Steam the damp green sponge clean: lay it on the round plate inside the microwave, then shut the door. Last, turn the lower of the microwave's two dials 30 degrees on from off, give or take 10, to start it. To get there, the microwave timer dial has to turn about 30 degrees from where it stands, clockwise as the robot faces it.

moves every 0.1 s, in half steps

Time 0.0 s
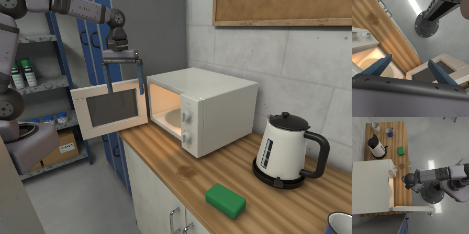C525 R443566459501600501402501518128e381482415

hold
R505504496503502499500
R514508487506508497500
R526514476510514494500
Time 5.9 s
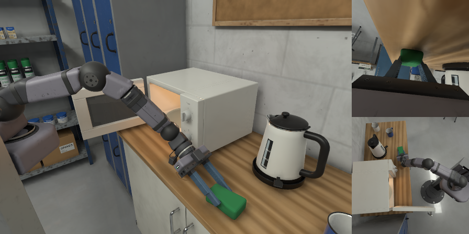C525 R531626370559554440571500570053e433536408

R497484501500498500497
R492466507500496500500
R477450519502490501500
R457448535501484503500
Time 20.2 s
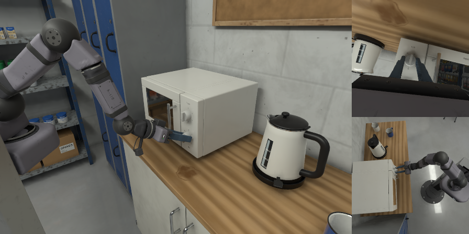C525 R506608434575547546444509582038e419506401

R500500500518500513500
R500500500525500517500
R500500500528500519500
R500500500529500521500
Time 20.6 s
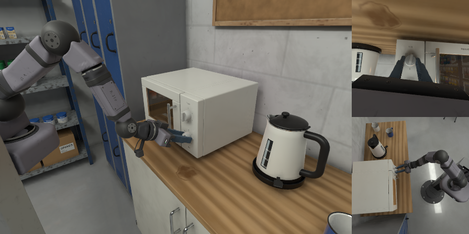C525 R505608435570547554444489582038e420507398

R499498502531500522500
R499498502532500521500
R499498502527502518500
R499498502523502513500
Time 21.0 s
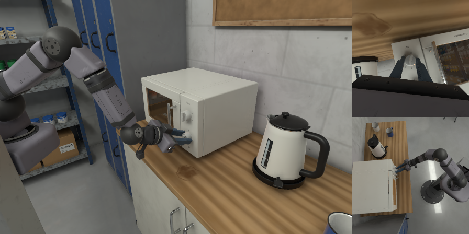C525 R505608435562544564447463577038e422511394

R499498502514502508500
hold
R500498500502500501500
hold
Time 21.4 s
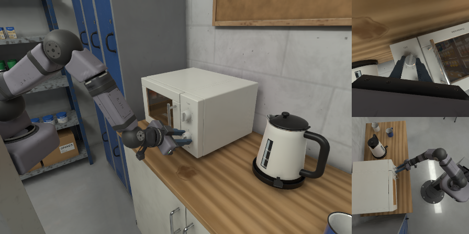C525 R505608435561543567449457574038e423512393

hold
hold
hold
R500498500500500500527
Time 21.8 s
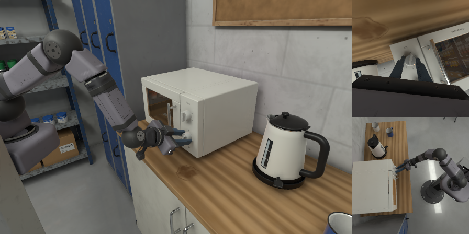C525 R505608435561543567449456574038e423512392

hold
hold
hold
hold
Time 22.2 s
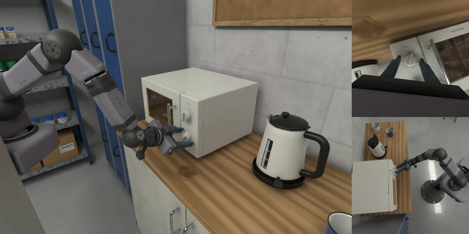C525 R505607435561542567449456574065e423512393

R492496493
R482490483
R471480467
R460470454
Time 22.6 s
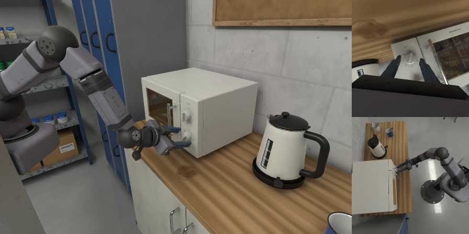C525 R503606432561543567449457574065e420509390

R454466448502500501500
R454466448
R461474459
R472482472
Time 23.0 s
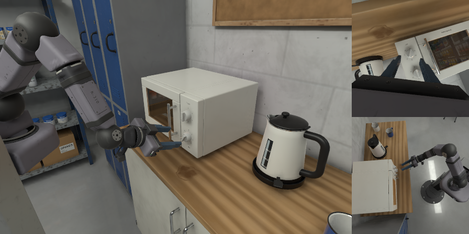C525 R493599421561542567449456574065e413502384

R487492486
R499496495
hold
hold
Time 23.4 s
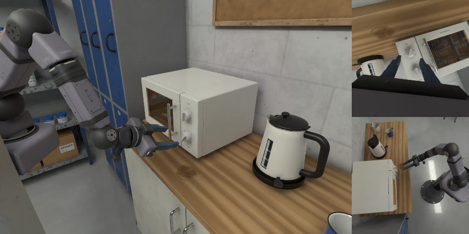C525 R490597418561542567449456574065e411501383

hold
hold
hold
hold
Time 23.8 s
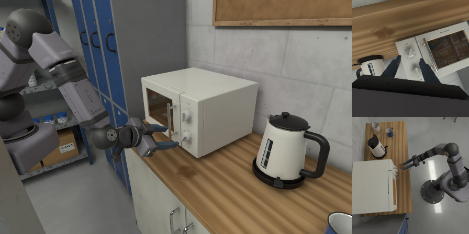C525 R490597418561542567449456574065e411501383

hold
hold
hold
hold
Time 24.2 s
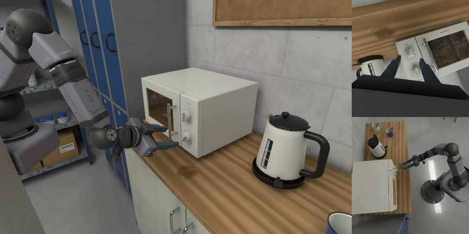C525 R490597418561542567449456574065e411501383

hold
hold
hold
hold
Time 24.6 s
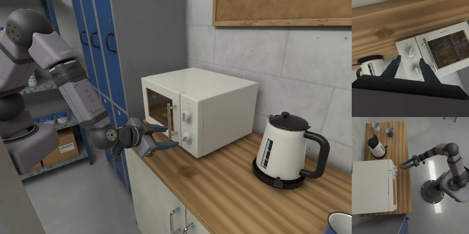C525 R490597418561542567449456574065e411501383

hold
hold
hold
hold
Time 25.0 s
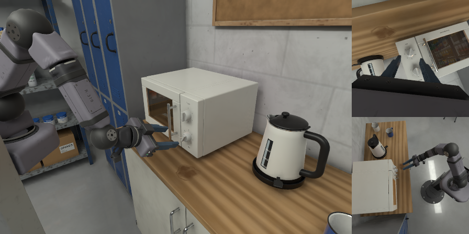C525 R490597418561542567449456574065e411501383

hold
hold
hold
hold
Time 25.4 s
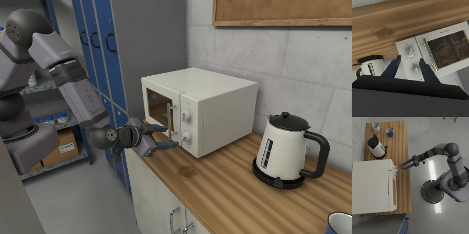C525 R490597418561542567449456574065e411501383

hold
hold
hold
hold
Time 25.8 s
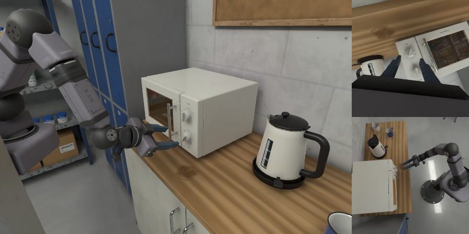C525 R490597418561542567449456574065e411501383

done
